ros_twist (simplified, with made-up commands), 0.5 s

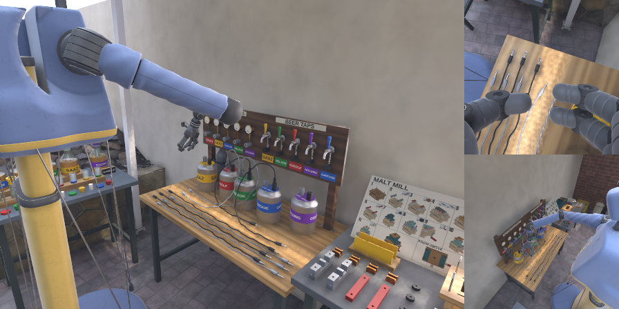R 660 154 315, -16 40 -90, 93 36 -1, 22, tips 0 -23 158, 15 22 160, -15 21 160. Base. Camera -210 -1355 845, 61 73 -31, 77 -63 2

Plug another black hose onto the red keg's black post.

twist: {linear: {x: -0.032, y: 0.043, z: -0.073}, angular: {x: -0.34, y: -0.29, z: 1.10}}
gripper: {position: 0.022}
thumb: {thumb_x: 0.000, thumb_y: 0.000, thumb_z: 0.000}
index: {index_x: 0.000, index_y: 0.000, index_z: 0.000}
middle: {middle_x: 0.000, middle_y: 0.000, middle_z: 0.000}
cmd_vel: {linear: {x: 0.000, y: 0.000}, angular: {z: 0.000}}
